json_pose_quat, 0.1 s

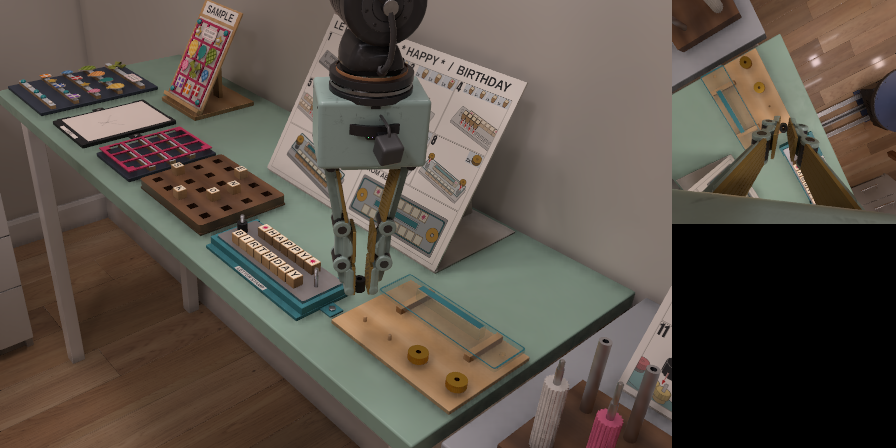R 791 -411 98, 1 -1 -100, -82 57 -1, 15. Camera 269 -940 615, 57 64 -52, 76 -65 4
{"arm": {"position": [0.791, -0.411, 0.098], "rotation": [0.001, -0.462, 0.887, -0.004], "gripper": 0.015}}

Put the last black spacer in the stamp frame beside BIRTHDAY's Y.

{"arm": {"position": [0.794, -0.375, 0.097], "rotation": [0.001, -0.595, 0.804, 0.000], "gripper": 0.010}}
